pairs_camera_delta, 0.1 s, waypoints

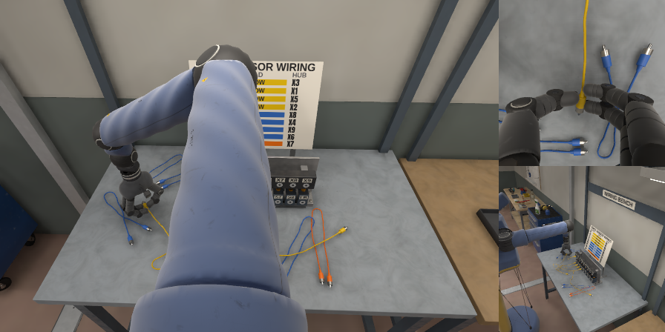R -381 157 1019, 0 72 70, -73 48 -49, 6, tips 0 -16 158, 15 11 160, -15 14 160. Base. Camera 853, 0 -72 -70

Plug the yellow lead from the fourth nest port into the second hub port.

position x=+10 y=-22 z=-35 rotation rx=-0.1 ry=+0.0 rz=+0.0 grip=-6 thumb thumb_x=+0 thumb_y=+11 thumb_z=-5 index index_x=+0 index_y=-9 index_z=-5 middle middle_x=+0 middle_y=-9 middle_z=-4 | base forward=+0 left=+0 turn_left=+0.0
